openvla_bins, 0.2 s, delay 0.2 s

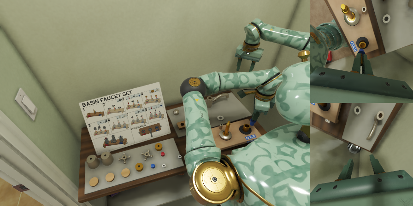R 459 -171 960, 11 71 70, -80 -36 48, 49. L 444 60 830, 10 71 69, 36 -68 64, 7. Base. Camera 1675, -10 -71 -70

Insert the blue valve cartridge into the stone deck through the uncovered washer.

128 128 128 128 128 128 114 121 130 134 128 128 128 0 128 128 128
